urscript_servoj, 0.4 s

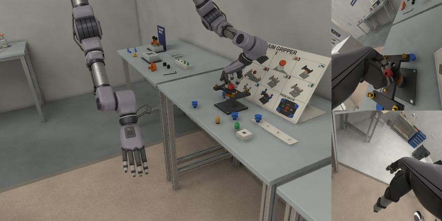R joints 43 -5 10 164 17 -164, 615 -96 43, 0 0 -100, 100 0 0, 96, tips 15 -12 123, 26 105 124, 5 106 125, -16 106 122, -40 102 103. L joints -3 32 88 61 -109 -127, 277 413 119, 0 0 -100, 64 77 0, 22, tips 15 -28 124, 22 -64 125, 5 -67 125, -12 -43 56, -28 -40 51. Torso joints 715. Base. Camera 1408 -143 640, -87 17 -46, 23 97 -8
servoj([0.7528, -0.0798, 0.1735, 2.8601, 0.2923, -2.8629]) # right
rq_move(0) # right
set_thumb([0.015, -0.012, 0.123]) # right
set_index([0.026, 0.105, 0.124]) # right
set_middle([0.005, 0.106, 0.125]) # right
set_ring([-0.016, 0.106, 0.122]) # right
set_little([-0.040, 0.102, 0.103]) # right
servoj([-0.0522, 0.5637, 1.5313, 1.0690, -1.9064, -2.2252]) # left
rq_move(196) # left
set_thumb([0.015, -0.028, 0.124]) # left
set_index([0.022, -0.064, 0.125]) # left
set_middle([0.005, -0.067, 0.125]) # left
set_ring([-0.012, -0.043, 0.056]) # left
set_little([-0.028, -0.040, 0.051]) # left
set_torso([0.715])
set_base([0.000, 0.000, 0.0000])

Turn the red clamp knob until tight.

servoj([0.7437, -0.0802, 0.1915, 2.8669, 0.3007, -2.8706]) # right
servoj([-0.1223, 0.6465, 1.5684, 1.2323, -1.7182, -2.0004]) # left
rq_move(190) # left
set_thumb([0.015, -0.027, 0.124]) # left
set_index([0.022, -0.065, 0.125]) # left
set_middle([0.005, -0.068, 0.125]) # left
set_ring([-0.012, -0.042, 0.056]) # left
set_little([-0.027, -0.040, 0.051]) # left
set_base([0.000, 0.000, -0.0001])
